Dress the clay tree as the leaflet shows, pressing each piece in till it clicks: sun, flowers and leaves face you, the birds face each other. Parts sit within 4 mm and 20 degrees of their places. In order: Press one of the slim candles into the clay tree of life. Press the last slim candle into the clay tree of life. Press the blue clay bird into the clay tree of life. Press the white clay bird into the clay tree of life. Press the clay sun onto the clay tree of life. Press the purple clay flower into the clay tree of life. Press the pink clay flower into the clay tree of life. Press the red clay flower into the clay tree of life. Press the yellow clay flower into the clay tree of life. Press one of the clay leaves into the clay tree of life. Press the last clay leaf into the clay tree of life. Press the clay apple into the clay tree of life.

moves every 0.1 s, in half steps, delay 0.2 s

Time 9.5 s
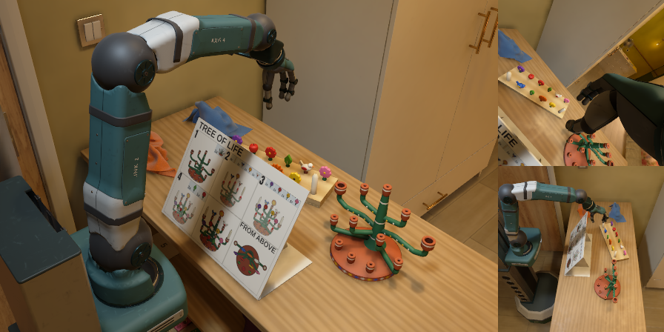C537 R514664533498600497558503581042t515519624i521575626m504575625e450594438

R457572567499486502500t500502499i500496499
R458572568499486502500t501513498i500491498m500495499
R457572570499486502500t500503500i500498500m500499500
R457572570499488502500t500498501i500503501
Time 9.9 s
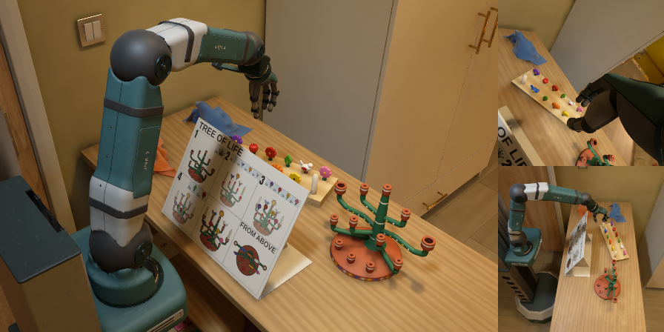C537 R504682549497600495548506588028t516526623i521567624m504571625e455598450

R457574567499488502500i500505501
R457572567497488501500
R458572568497488501500
R458570568500488500500
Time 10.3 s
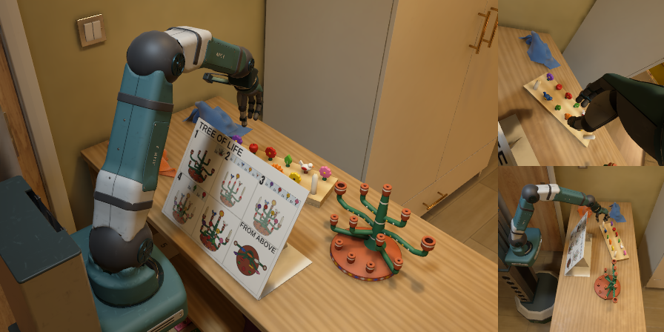C537 R497696562497600492541508591034t515522625i521572625m504572625e458605464

R456570569500488500500
R457570570500490500500
R458570568499490502500
R461560563500490500500
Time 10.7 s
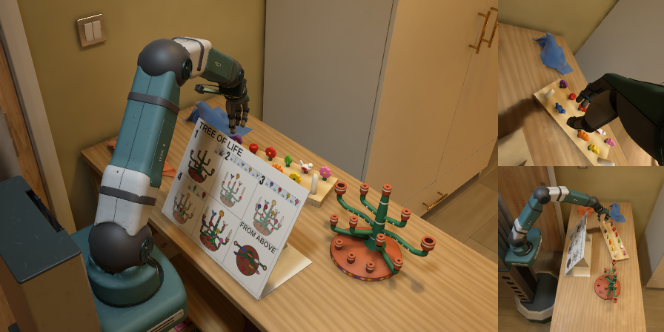C537 R487713578497599490531510594035t515522625i521572625m504572625e458616479

R467550555500492500500
R473536540500494500500
R481524531
R490512517503498499500
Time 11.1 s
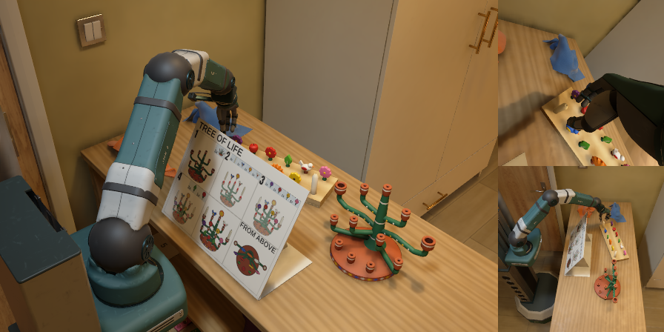C537 R481723588497599489526511596035t515522625i521572625m504572625e458627489

hold
R498500499
hold
R500504500t500507500i500495500m500495500
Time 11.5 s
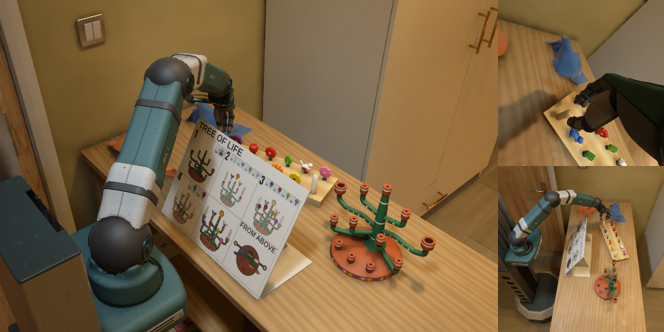C537 R480724590498599490525510596035t515522625i521572625m504572625e457629491

R499532502
R498560503t500506500i500495500m500495500
R498564503t500505500i500494500m500495500
R500548500t500505500i500495500m500495500
